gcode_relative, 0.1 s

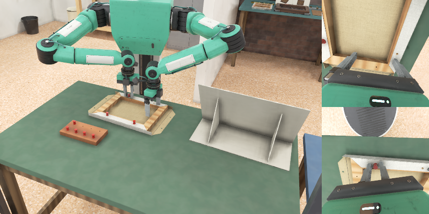R 338 -24 35, 0 1 -100, 5 100 1, 24. L 449 125 35, 1 1 -100, -95 30 0, 110. Base. Camera 1605 290 784, -84 -9 -54, -13 99 3

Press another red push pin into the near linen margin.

T1 G91 G1 X0.0 Y0.0 Z0.0 A0.0 B0.0 C0.0 S33.5
